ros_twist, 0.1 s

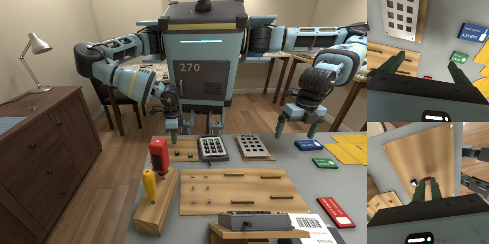R 330 -93 49, 0 2 -100, -99 -16 0, 15. L 345 370 128, 1 0 -100, -17 99 -1, 110. Base. Camera 901 62 510, -83 -16 -53, -17 98 -3

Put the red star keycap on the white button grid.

right_twist: {linear: {x: -0.061, y: 0.188, z: 0.063}, angular: {x: -0.02, y: -0.01, z: 1.67}}
right_gripper: {position: 0.012}
left_twist: {linear: {x: 0.000, y: 0.000, z: 0.000}, angular: {x: 0.00, y: 0.00, z: 0.00}}
left_gripper: {position: 0.110}
cmd_vel: {linear: {x: 0.000, y: 0.000}, angular: {z: 0.00}}
